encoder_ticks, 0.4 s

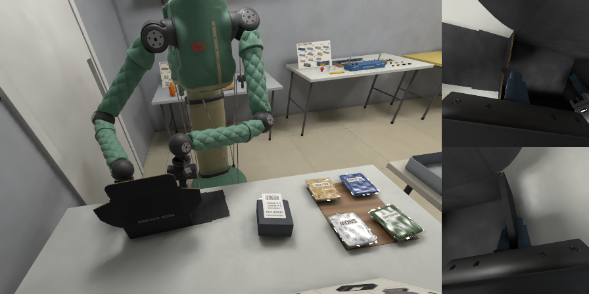R joints -5 47 -11 107 28 -59 30, 673 -507 27, 56 -5 -83, -10 -100 0, 9. L joints 37 -1 -62 89 22 -91 61, 678 -282 102, 26 -17 -95, -9 -98 15, 0. Torso joints 844. Base. Camera 1259 -243 709, -79 19 -58, 28 96 -8
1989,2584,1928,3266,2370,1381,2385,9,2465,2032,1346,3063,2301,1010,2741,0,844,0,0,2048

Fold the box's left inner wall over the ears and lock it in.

1980,2581,1933,3263,2370,1404,2386,0,2428,2133,1296,3232,2159,1012,2793,0,843,0,0,2048
